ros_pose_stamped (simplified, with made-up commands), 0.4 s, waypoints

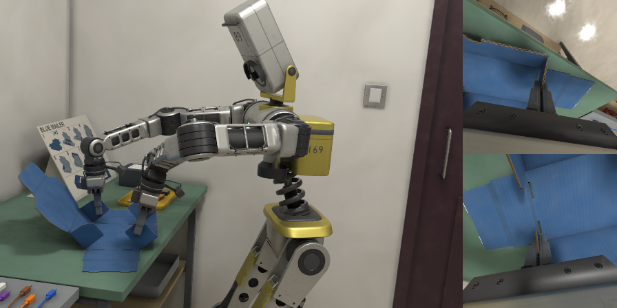R 559 -130 847, -11 0 -99, 1 100 0, 2. L 437 96 864, 25 0 -97, 2 100 0, 2. Base. Camera 457 1539 1376, -18 -96 -19, -98 17 7
right_pose: {position: {x: 0.5588, y: -0.1298, z: 0.8475}, orientation: {x: -0.005, y: -0.999, z: 0.001, w: 0.054}}
right_gripper: {position: 0.0022}
left_pose: {position: {x: 0.4366, y: 0.0962, z: 0.8644}, orientation: {x: 0.009, y: 0.992, z: 0.000, w: 0.128}}
left_gripper: {position: 0.0022}
base: {forward: 0.0000, left: 0.0000, turn_left: 0.000}

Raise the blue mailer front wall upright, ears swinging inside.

right_pose: {position: {x: 0.5569, y: -0.1295, z: 0.8455}, orientation: {x: -0.002, y: -1.000, z: 0.004, w: 0.023}}
right_gripper: {position: 0.0002}
left_pose: {position: {x: 0.4547, y: 0.0951, z: 0.8584}, orientation: {x: 0.007, y: 1.000, z: 0.002, w: -0.015}}
left_gripper: {position: 0.0005}
base: {forward: -0.0007, left: 0.0000, turn_left: 0.001}
